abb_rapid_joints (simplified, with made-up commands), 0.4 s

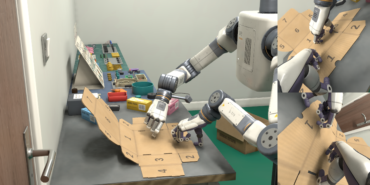R joints 38 37 -65 114 40 -54 -19, 474 -40 2, 38 -6 -92, 18 98 1, 31, tips 14 15 108, 16 79 108, 6 43 74, -10 40 66, -21 39 60. L joints 28 45 -74 136 2 -74 62, 362 74 0, 9 -5 -99, -92 38 -11, 32, tips 17 -14 108, 16 -78 108, 7 -43 74, -9 -40 66, -21 -39 59. Torso joints 682. Base. Camera 644 1303 582, -8 -95 -28, -100 9 -2
T_ROB_R: MoveAbsJ [38.3,37.5,-64.9,113.9,40.2,-54.0,-19.2], v10, fine, tool0;
T_ROB_R: g_MoveTo 30.7;
T_ROB_R: Set_thumb [14.5,15.5,107.6];
T_ROB_R: Set_index [15.7,78.9,107.9];
T_ROB_R: Set_middle [5.8,43.5,74.3];
T_ROB_R: Set_ring [-9.8,40.2,66.5];
T_ROB_R: Set_little [-20.8,39.0,59.6];
T_ROB_L: MoveAbsJ [27.9,44.7,-73.9,135.5,2.0,-74.3,61.6], v10, fine, tool0;
T_ROB_L: g_MoveTo 31.7;
T_ROB_L: Set_thumb [16.6,-14.1,107.7];
T_ROB_L: Set_index [16.2,-78.4,108.0];
T_ROB_L: Set_middle [6.6,-43.2,73.8];
T_ROB_L: Set_ring [-9.5,-40.4,65.9];
T_ROB_L: Set_little [-21.5,-39.1,59.4];
Set_torso [682.0];
Set_base [0.0,0.0,0.0];

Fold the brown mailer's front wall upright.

T_ROB_R: MoveAbsJ [37.7,37.4,-65.4,112.6,40.3,-53.0,-19.9], v20, fine, tool0;
T_ROB_R: g_MoveTo 30.8;
T_ROB_R: Set_thumb [18.5,14.5,109.6];
T_ROB_R: Set_index [16.7,76.9,108.2];
T_ROB_R: Set_middle [5.8,43.6,74.3];
T_ROB_R: Set_ring [-10.1,40.3,66.9];
T_ROB_R: Set_little [-20.5,39.0,59.7];
T_ROB_L: MoveAbsJ [28.6,44.7,-73.2,135.8,3.1,-74.6,61.2], v10, fine, tool0;
T_ROB_L: g_MoveTo 29.0;
T_ROB_L: Set_thumb [13.6,-17.0,107.7];
T_ROB_L: Set_index [16.2,-78.6,108.0];
T_ROB_L: Set_ring [-9.5,-39.7,65.3];
T_ROB_L: Set_little [-21.3,-39.1,59.4];
Set_torso [681.1];
Set_base [0.0,-0.1,0.0];
